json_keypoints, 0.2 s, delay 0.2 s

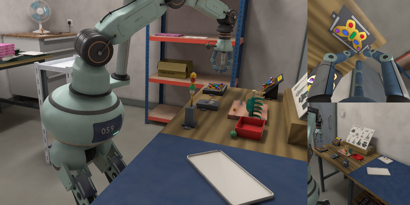R 194 611 907, -1 0 -100, -50 87 0, 26, tips 0 -21 147, 18 11 147, -18 11 147. Base. Camera 773 -633 1172, -60 73 -32, 77 64 2
{"arm": {"points": [194.4, 611.3, 1027.5, 205.3, 590.8, 907.5, 182.0, 631.1, 907.5], "thumb": [0.0, -21.0, 146.5], "index": [18.5, 11.1, 146.5], "middle": [-18.2, 10.9, 146.9]}, "base": [0.0, 0.0, 0.000]}

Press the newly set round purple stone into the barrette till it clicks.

{"arm": {"points": [186.1, 596.4, 1058.9, 201.3, 567.6, 939.0, 169.0, 623.6, 938.9], "thumb": [0.0, -30.3, 146.3], "index": [26.7, 15.6, 146.1], "middle": [-25.9, 15.4, 146.6]}, "base": [0.0, 0.1, 0.000]}
